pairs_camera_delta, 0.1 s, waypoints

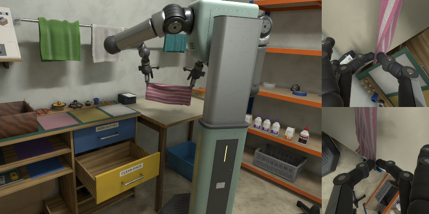R 217 -152 1535, -22 73 64, 10 -64 76, 0, tips 0 -10 144, 23 86 142, 0 8 146, -23 90 139. L -95 -183 1574, 7 78 62, -8 63 -77, 1, tips 0 11 144, 23 -78 145, 0 -8 145, -23 -78 145. Base. Camera 1286, 6 -96 -29

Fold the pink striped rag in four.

R: position x=-2 y=+34 z=+11 rotation rx=+0.1 ry=+0.0 rz=-0.4 grip=+1 thumb thumb_x=+0 thumb_y=+5 thumb_z=-2 index index_x=+0 index_y=+4 index_z=-3 middle middle_x=+0 middle_y=-7 middle_z=-3 ring ring_x=+0 ring_y=+0 ring_z=+0 | L: position x=-2 y=+34 z=+10 rotation rx=-0.1 ry=+0.0 rz=+0.0 grip=-1 thumb thumb_x=+0 thumb_y=-5 thumb_z=-2 index index_x=+0 index_y=-1 index_z=+0 middle middle_x=+0 middle_y=+7 middle_z=-3 ring ring_x=+0 ring_y=+0 ring_z=+0 | base forward=+0 left=+1 turn_left=+0.0
